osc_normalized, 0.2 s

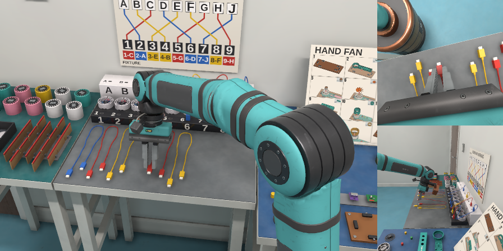R 687 63 845, -25 19 -95, 61 80 0, 13. Base. Camera -111 387 1607, 70 -39 -59, -49 -87 0

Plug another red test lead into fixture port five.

[0.111, -0.070, 0.032, -0.132, -0.175, 0.003, 1.00, 0.000, 0.000, 0.000]
